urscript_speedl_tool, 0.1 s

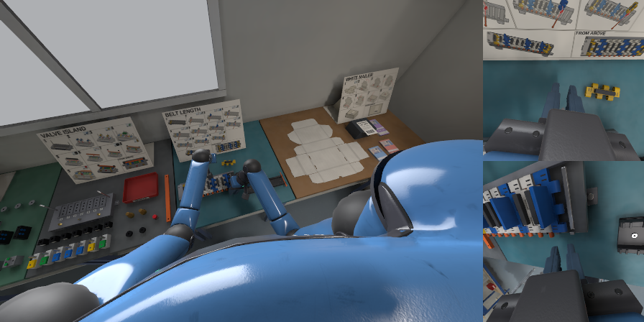R -43 787 305, -39 91 -11, 88 41 26, 14. L -178 771 488, -4 87 50, 100 0 7, 16. Base. Camera 848, 0 85 53, 100 0 0

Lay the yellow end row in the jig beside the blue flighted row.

speedl(in_tool([-0.038, 0.217, -0.103, -0.36, -0.02, 0.01]), a=5) # right
rq_move(216) # right
speedl(in_tool([0.025, 0.242, 0.039, 0.00, 0.00, 0.00]), a=5) # left
rq_move(109) # left
set_base([0.000, 0.000, 0.00])
